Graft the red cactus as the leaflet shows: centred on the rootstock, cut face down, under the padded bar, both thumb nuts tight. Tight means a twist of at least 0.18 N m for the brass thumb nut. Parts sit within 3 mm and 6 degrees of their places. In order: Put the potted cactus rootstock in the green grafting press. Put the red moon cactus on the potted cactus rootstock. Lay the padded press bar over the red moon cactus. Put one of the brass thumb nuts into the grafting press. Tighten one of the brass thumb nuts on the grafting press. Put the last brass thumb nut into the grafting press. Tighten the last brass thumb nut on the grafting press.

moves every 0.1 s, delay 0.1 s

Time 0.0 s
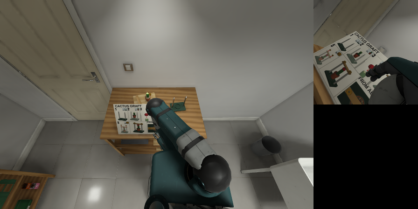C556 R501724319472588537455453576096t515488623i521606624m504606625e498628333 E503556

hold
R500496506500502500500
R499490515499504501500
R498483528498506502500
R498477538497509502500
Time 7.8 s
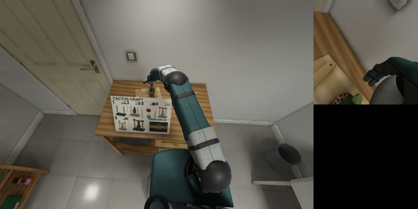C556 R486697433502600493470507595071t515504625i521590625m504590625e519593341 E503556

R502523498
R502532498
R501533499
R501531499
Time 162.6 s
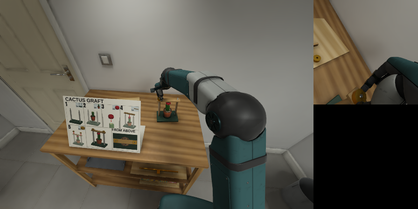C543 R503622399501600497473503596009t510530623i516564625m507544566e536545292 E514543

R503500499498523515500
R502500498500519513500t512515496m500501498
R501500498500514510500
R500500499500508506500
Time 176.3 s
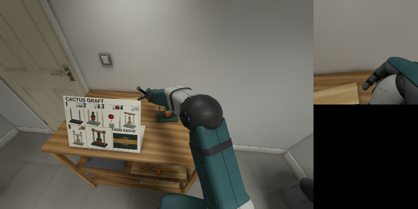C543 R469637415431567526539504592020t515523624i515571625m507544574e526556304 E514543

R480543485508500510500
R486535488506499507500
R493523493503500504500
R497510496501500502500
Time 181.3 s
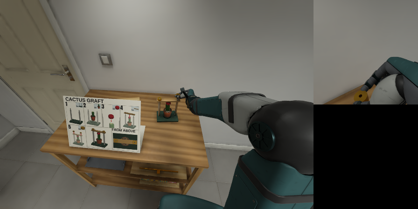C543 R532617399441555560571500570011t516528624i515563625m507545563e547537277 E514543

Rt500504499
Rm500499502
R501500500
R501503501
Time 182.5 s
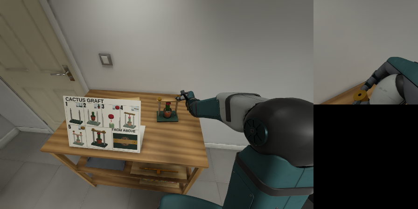C543 R533620400442554560572500569011t517528624i516563626m507544566e547538279 E514543

R500497499t499510497i501490497
R500493500m500500498
R500493500t500508498i501491498
Rt501505499i501495499
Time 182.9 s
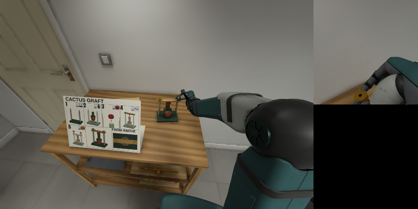C543 R533619399442555560572501569011t515528624i515563625m507545564e547538278 E514543

Rt501504499i501496499m500500501
Rm499500502
Rt500504499m499500503
R499503500501499499500
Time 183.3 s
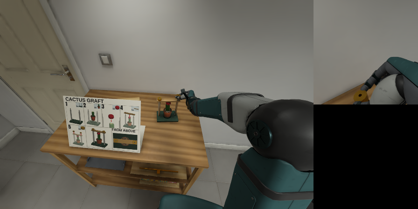C543 R533618399442555560572501569012t516527624i516564626m506544564e547537278 E514543

R499506501
R499507501
R500506500
hold
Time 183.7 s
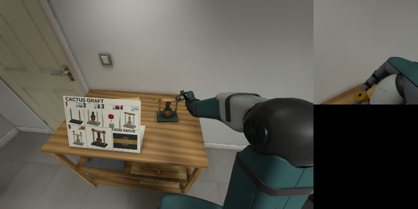C543 R533620400442554560571499570012t516527624i516564626m506544566e547538279 E514543

Rt499505499i500494498
Rt500504500i500495499
hold
Rt501505499
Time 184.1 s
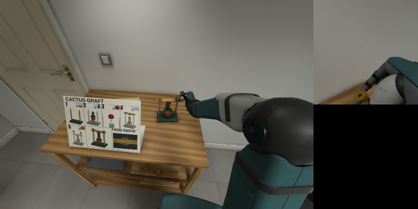C543 R533621400442555560571499570012t515527624i515563625m506544566e547538280 E514543

R500503500
R500507500
hold
hold
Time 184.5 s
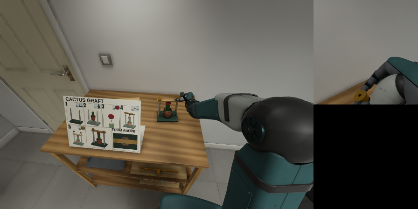C543 R533623399442555560571499570012t515527624i515563626m506544566e547538280 E514543

Rt501507499i501494499
Rt502508498i501493498m500500499
R500501501t501505499i500496499
Rt500501500i500499500m501500500
Rt500499500i500502500m500500501
Rt500497500i500504500
Rt500495500i500505500
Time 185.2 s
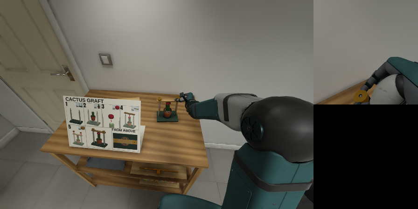C543 R533623400442555560571499570013t515526624i515564626m507544566e547539281 E514543

Rt500483500i500518500m500500502
Rt500476500i500526500
Rt500482500m500500506
Ri500511499
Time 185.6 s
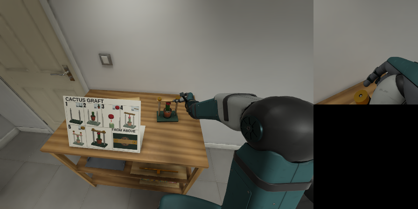C543 R533623400442555560571499570043t515507625i515586626m506544568e547539281 E514543

Rm500499505
R500500500500500499500
R499500499499497494500
R498501499499494488500m500500501
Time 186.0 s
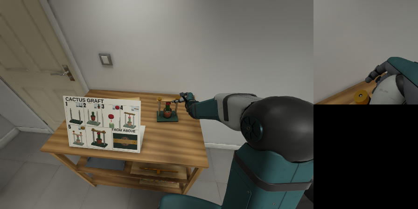C543 R533623400442555560571499570051t515502624i515591625m506543574e547539281 E514543

R497502499499492484500
R497502499500491483500
R497501498500491483500
R498501498499491483500
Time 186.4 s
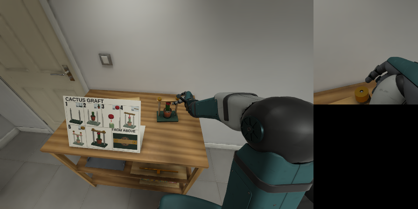C543 R532624399449568553560484578051t515502624i515592625m506543574e547538280 E514543

R498501499499491483500
R498501499499490483500
R498501498499490483500
R498501498500490484500
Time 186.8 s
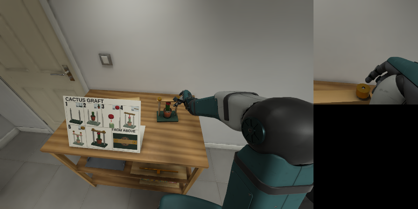C543 R532625398461580546544473586051t515502624i515592625m506543574e547538280 E514543

R498501499500490484500
R498500500499490484500
R498500500499490483500
R498500499500490483500
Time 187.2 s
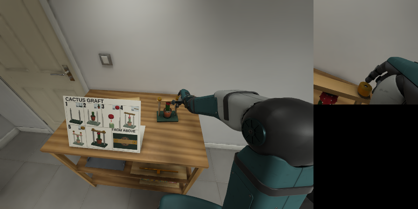C543 R532626397475588541524465591051t515502624i515592625m506543574e546538279 E514543

R499500499500490484500
R499499499500490484500
R499499500500490485500
R499499500500491486500
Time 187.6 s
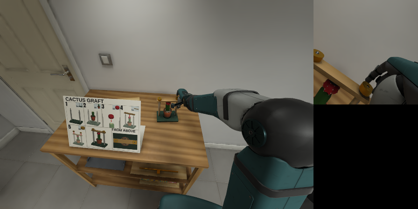C543 R532626397490592538502462592051t515502624i515592625m506543574e546538279 E514543

R499500500499494491500
hold
R500500500500500500500
hold
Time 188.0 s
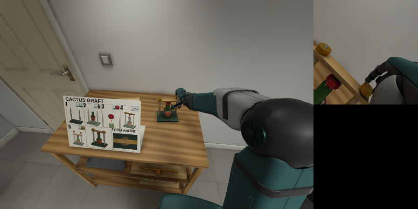C543 R532626397498593537491463592051t515502624i515592625m506543574e546538279 E514543

hold
R493501490500499501500
R489501482500498501500
R498500486500500501500
R511500497500502500500
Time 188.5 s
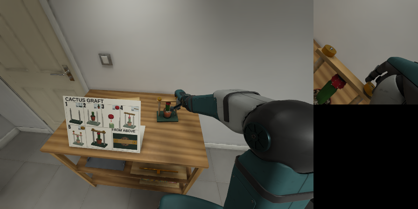C543 R530626393496593538491462592051t515502624i515592625m506543574e545537276 E514543

R519501502499504500500
R519501502499504500500
R506500507500501500500
R490500512500498500500i499496501
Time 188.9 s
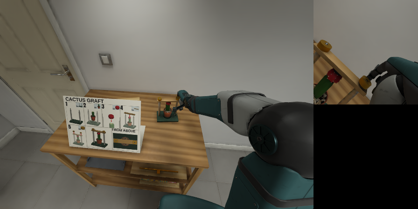C543 R535626393497593537494463593052t515502624i516594625m506543574e546537276 E514543

R481500503500496500500i500499501
R484500488500497500500
R497499487501499500500i500501500
R511500497500502500500
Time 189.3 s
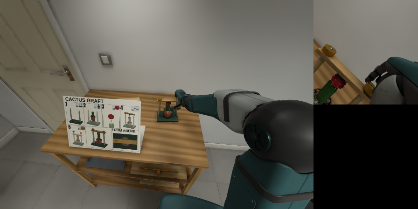C543 R530626393496593537491463592051t515502624i515591626m506543574e546537276 E514543

R519501502500504500500
R519500502500504500500
R506500507500501500500i498496500
R490500512500498500500i499496500
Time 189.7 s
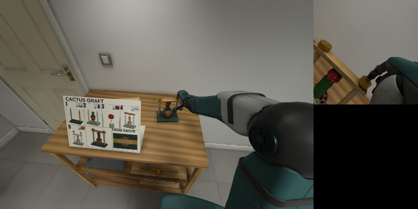C543 R535626393497593538494462592052t515502624i515595625m506543574e546537275 E514543

R482501503500497500500i500499500
R484500488500497500500
R497499487500499500500
R510499497500502500500
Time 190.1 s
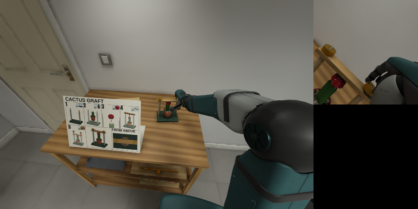C543 R530626393496593537491462592051t515502624i515591625m506543574e546537276 E514543

R519501502500504500500
R519500501500504501500
R506500507500501500500
R490500513500498500500i499496500
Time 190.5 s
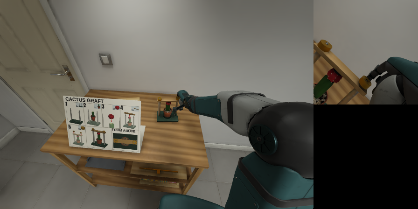C543 R535626393497593538494462592052t515502624i515594625m506543574e546537275 E514543

R482501503499497500500i500499500
R484500488500497500500
R497498487501499500500
R510500497500502500500
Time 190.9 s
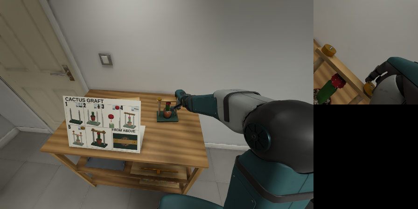C543 R531627394496593537492463593050t515502624i515591625m506543574e546537276 E514543

R519501502499504500500
R519501501500504500500
R506500506500501500500
R490500512500498500500i499496501
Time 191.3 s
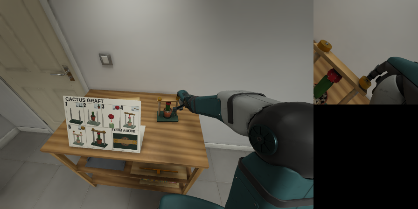C543 R535626393497593538494462592052t515502624i515594625m506543574e546537275 E514543

R482500504500497500500i500499500
R484500489500497500500
R497499487500499500500i500501500
R510500496500502500500i500501500
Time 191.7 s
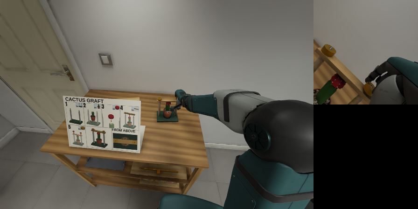C543 R530626393496593537491463592050t515502624i515591625m506543574e546537276 E514543

R519501502500504500500
R519500502500504500500
R506500507500501500500i498496500
R490500512500498500500i499496500
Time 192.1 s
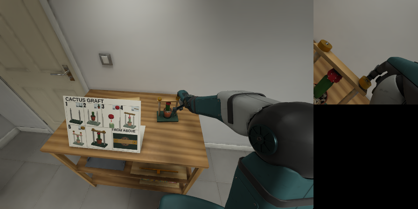C543 R535626393498593538494462592052t515502624i515594625m506543574e546537275 E514543

R482501503500497500500i500499500
R484500488500497500500
R497499487500499500500
R510499497500502500500
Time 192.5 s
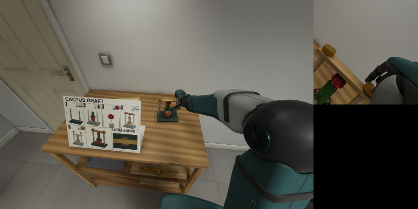C543 R530626393496593537491462592051t515502624i515591625m506543574e546537276 E514543

R519501502500504501500
R520500502500504501500
R507500507500501500500
R491500514500498500500
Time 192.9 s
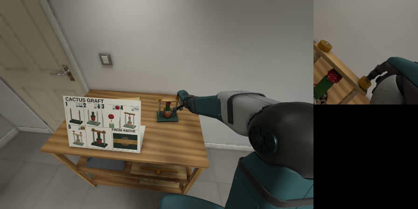C543 R535626393497593538494462592052t515502624i515594625m506543574e546537275 E514543

R489501513
R496500505
hold
R500500499500500500500
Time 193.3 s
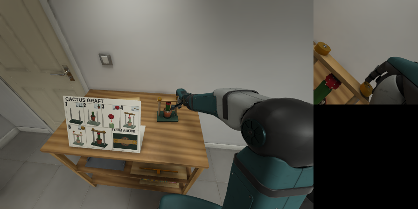C543 R532626397497593537493462592051t515502624i515592625m506543574e546538279 E514543

R498500499
R492500490500498500500
R488499483500497500500
R497499487500499500500
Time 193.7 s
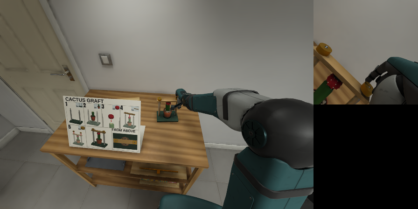C543 R531627395496593537492462592051t515502624i515592625m506543574e546537278 E514543

R510500497500502500500
R519501502499504500500
R519501502499504500500
R506500507500501500500
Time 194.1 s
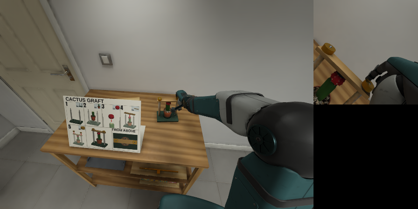C543 R533626393497593537493462592052t515502624i516595625m506543574e546537275 E514543

R490500512500498500500i499496501
R482500503500496500500i500499500
R484500488500497500500
R497499487501499500500i500501500
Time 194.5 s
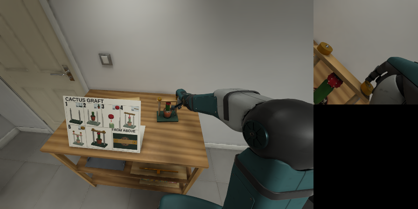C543 R531627395497593537492463593050t515502624i515591626m506543574e546537277 E514543

R510499497500502500500i500501500
R519501502500504500500
R519500501500504500500
R506500507500501500500i499497500
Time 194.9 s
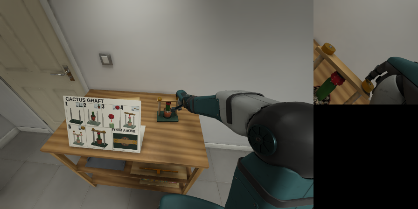C543 R533626393497593538493462592052t515502624i516595625m506543574e546537275 E514543

R490500513499498500500i499496500
R482501503499497500500i500499500
R484500488500497500500
R497499487501499500500
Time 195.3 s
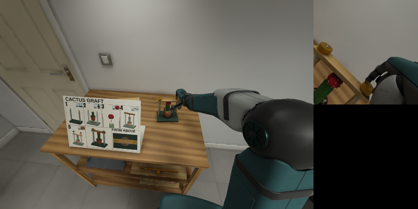C543 R532626396497593537492463593051t515502624i515591625m506543574e546537277 E514543

R510500497501502500500
R519501502500504500500
R519500501499504501500
R506500507500501501500
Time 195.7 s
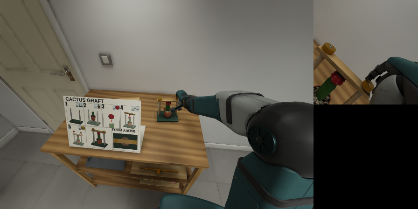C543 R533626393497593538492462592052t515502624i516594625m506543574e546537275 E514543

R490500513500498500500i499496501
R482501503500496500500i500499500
R484500488500497500500
R497498487
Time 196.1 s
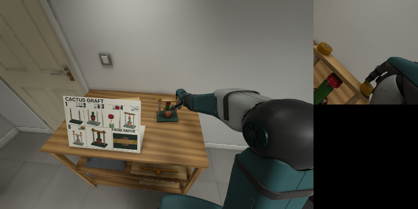C543 R531627395497593537492463592051t515502624i515591626m506543574e546537277 E514543

R510499497500502500500
R519501502499504500500
R519501501500504500500
R506500507500501500500
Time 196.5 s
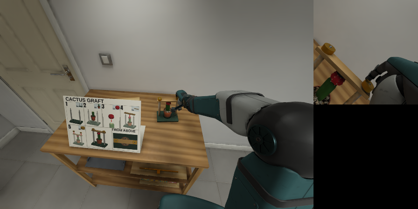C543 R533626393497593537493463592052t515502624i516594625m506543574e546537275 E514543

R490500512500498500500i499496501
R482501503500497500500i500499501
R484500488500497500500
R497498487500499500500i500501500
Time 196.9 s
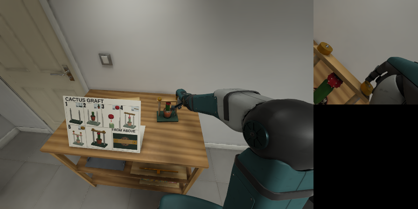C543 R532626396497593537492463592051t515502624i515591625m506543574e546537277 E514543

R510499497500502500500
R518501502500504500500
R519501502500504500500i499498500
R506500507500501500500
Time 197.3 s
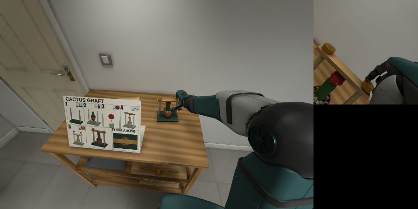C543 R533626393497593537493463592052t515502624i516595625m506543574e546537275 E514543

R490501512500498500500i499496500
R482501503500497500500i500499500
R484500488500497500500
R497498487500499500500
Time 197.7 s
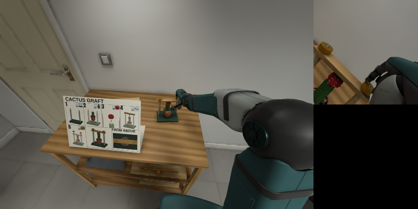C543 R531627395497593537492463592050t515502624i515591625m506543574e546537277 E514543

R510499497500502500500
R519501502500504500500
R519501502500504501500
R506500507500501500500i498497500
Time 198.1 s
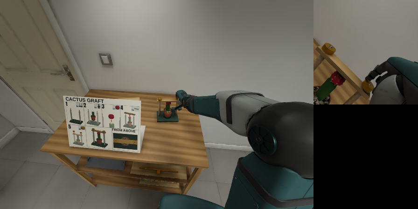C543 R533626393497593537492462592052t515502624i516594625m506543574e546537275 E514543

R492500514500499500500i499496500
R489500513500498500500i500499500
hold
hold
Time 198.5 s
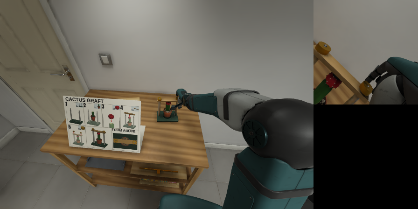C543 R532626397497593537492463592050t515502624i515591625m506543574e546538278 E514543

hold
R493501490500498500500
R488501482
R497500486
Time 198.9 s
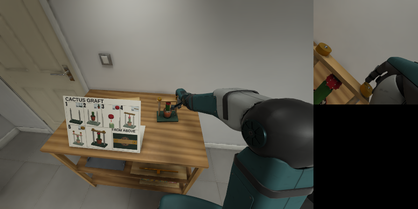C543 R531626395497593537492463592051t515502624i515591625m506543574e546537278 E514543

R510500497499502500500
R519501502499504500500
R519500502500504500500
R506500507500501500500
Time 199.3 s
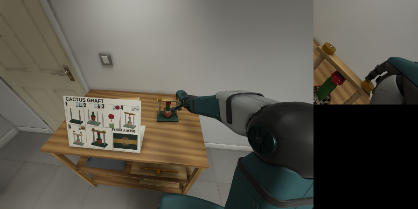C543 R532626393497593537492463592052t515502624i516594625m506543574e546537275 E514543

R490500512500498500500i499496501
R482501503500497500500i499499500
R484500489500497500500i500501500
R497498487500499500500i500501500
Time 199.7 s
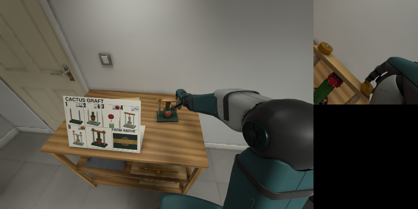C543 R531627395497593537492463592051t515502624i515591626m506543574e546537277 E514543

R510499496500502500500
R519501502500504500500
R519501502500504500500i499498500
R506500507500501500500i499496500
